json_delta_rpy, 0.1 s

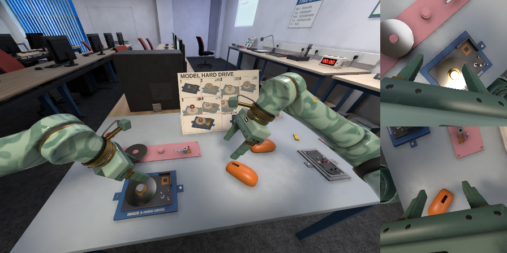R 477 -232 118, 10 40 -91, 97 -23 0, 75. L 497 77 80, 22 -39 -90, -87 -49 0, 82. Base. Camera 223 -22 429, 77 -20 -61, -26 -97 0

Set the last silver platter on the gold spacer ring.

{"left": {"position": {"x": 12.9, "y": 2.2, "z": -0.2}, "rotation": {"roll": 0.0, "pitch": 0.0, "yaw": 3.5}, "grip": 0.87}}
